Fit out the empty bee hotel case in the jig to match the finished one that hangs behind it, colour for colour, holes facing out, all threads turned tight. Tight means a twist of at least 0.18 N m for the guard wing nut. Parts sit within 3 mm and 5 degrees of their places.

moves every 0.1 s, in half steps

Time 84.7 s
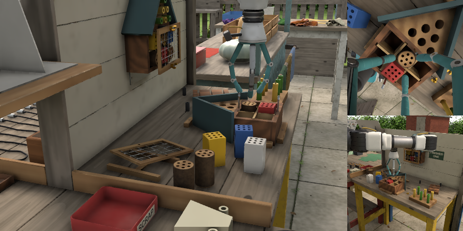C519 R556582535500600500514500599049t500471699i527517699m473516699e605501607

R476446399502572501500t500499500i500499500e416480445
R471472381500584500500t500498500i499499500
R471488377500590500500m499500500
R472494375500592500500
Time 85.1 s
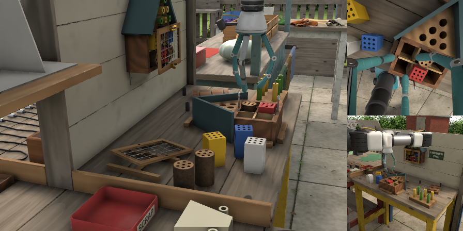C519 R551573520499600500548500588049t500469699i527516699m474516699e591498597

R472504375500592500500
R470514376500590500500
R475538396500576500500
R482566427499554502500
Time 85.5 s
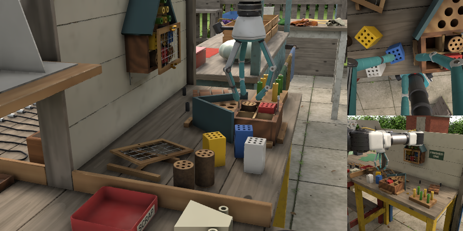C519 R546575499500600501586499550050t500469699i527515699m473515699e576500582

R493578459499532502500
R500574482
R501550494
hold
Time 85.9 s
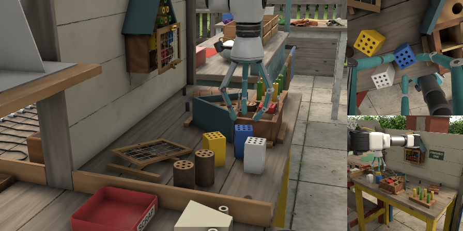C519 R545585494500600500592500538050t500469699i527515699m473515699e573505577

R501510498
hold
hold
hold
Rt500498500i502501500m499501500
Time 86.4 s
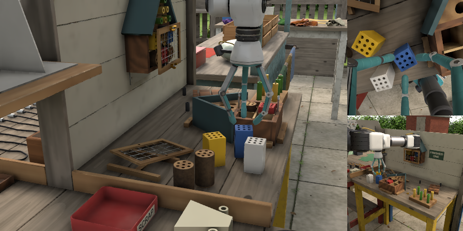C519 R544588494500600500593500538050t500469699i527515699m473515699e573506577

Rt500493500i506504500m494504500
Rt500490500i509505500m492505500
Rm493504500
hold
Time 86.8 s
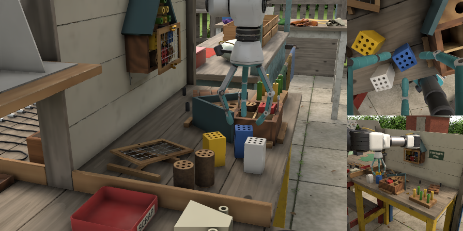C519 R545588494500600500593500538066t500460699i534520699m466520699e573506577

hold
hold
R502510496500498500500e500496500
R501526498e502508501
R501538498e501514498
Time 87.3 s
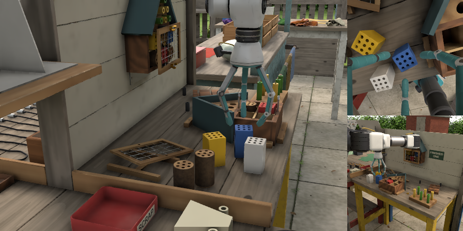C519 R544588494500600500592500538070t500459699i536520699m464521699e573506577

R501544498
R501534498
hold
hold
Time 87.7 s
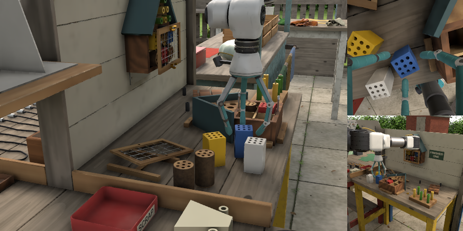C519 R544595494500600500592500539070t500459699i536520699m464521699e573508577

hold
hold
Rt500504500i497499500m503498500
Rt500505500i496498500m504498500
Rt500505500m504498500
